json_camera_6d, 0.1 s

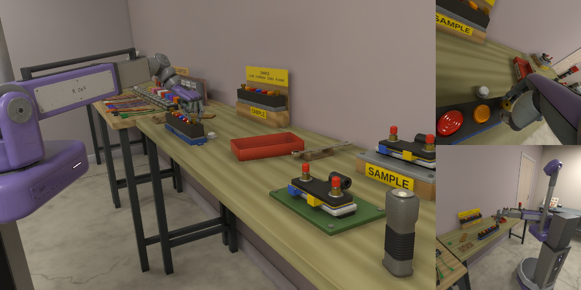R -87 -98 1354, 8 95 30, 93 3 -36, 16, tips 15 32 121, 24 63 123, 6 63 123, -8 29 68, -16 30 59. Base. Camera 387, -8 -95 -29
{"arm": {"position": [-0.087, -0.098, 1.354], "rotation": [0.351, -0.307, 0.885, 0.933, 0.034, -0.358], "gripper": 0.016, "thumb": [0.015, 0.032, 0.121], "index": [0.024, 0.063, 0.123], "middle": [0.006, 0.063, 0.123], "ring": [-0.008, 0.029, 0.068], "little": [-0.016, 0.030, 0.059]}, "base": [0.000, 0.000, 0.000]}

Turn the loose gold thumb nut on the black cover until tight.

{"arm": {"position": [-0.086, -0.098, 1.354], "rotation": [0.729, -0.256, 0.635, 0.680, 0.159, -0.716], "gripper": 0.016, "thumb": [0.015, 0.032, 0.121], "index": [0.024, 0.064, 0.123], "middle": [0.007, 0.064, 0.123], "ring": [-0.008, 0.029, 0.070], "little": [-0.016, 0.030, 0.061]}, "base": [0.000, 0.000, 0.000]}
